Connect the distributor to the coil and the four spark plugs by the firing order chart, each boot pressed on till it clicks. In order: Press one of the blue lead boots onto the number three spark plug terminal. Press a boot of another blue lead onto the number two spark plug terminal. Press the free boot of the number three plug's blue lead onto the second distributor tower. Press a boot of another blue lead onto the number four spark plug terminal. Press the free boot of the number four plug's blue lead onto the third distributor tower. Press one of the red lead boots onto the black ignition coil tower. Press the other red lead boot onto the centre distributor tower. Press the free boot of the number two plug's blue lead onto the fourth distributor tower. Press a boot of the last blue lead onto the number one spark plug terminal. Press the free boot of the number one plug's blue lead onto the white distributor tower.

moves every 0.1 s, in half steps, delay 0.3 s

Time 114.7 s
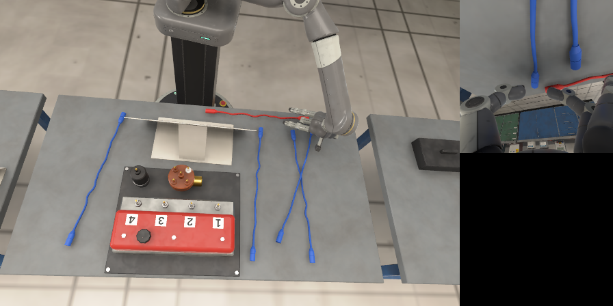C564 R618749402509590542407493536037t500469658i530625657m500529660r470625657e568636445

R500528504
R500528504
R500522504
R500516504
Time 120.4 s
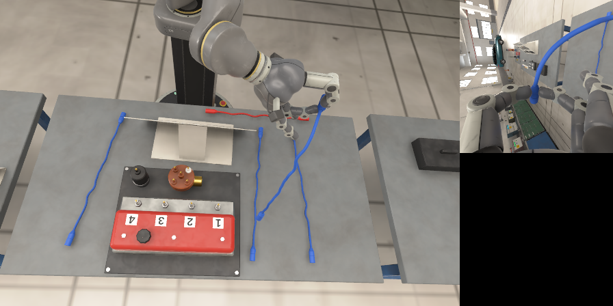C564 R560623340589543484457590499010t500480658i530594677m500513660r470593677e505565445

R385488466468526491500
R383500470470528493500t500509495m500484491r500499500e474492509
R383510474470530497500t500511494m500481489r500500499e480496507
R383518478470534499500t500510495m500483490r500501500e482494507
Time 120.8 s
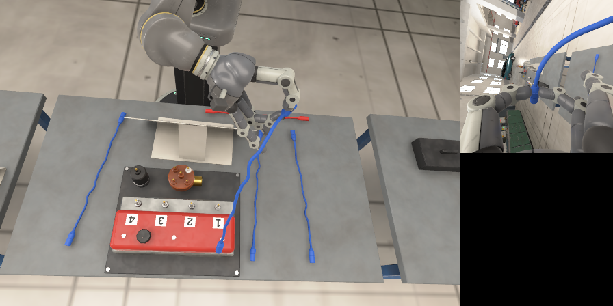C564 R535618330588527460463591482010t500480658i530593677m500513660r470594677e497562446

R383526484474538501500t500512494m500480488e484496503
R386536490478538503500t500514492m500477485
R388546492480540507500t500516491i500501500m500475483
R396558493486540510500t500517490m500472481
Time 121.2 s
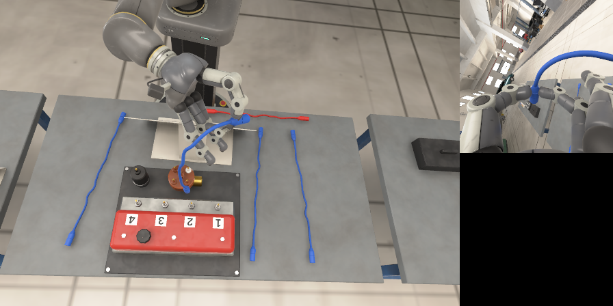C564 R508621325575515435459587472010t500480658i530594676m500513660r470595676e493561447

R402566497494538512500t500519488m500470478
R410576497501536516500e515512477
R418586497507534520500e525518471
R434598492515530524500
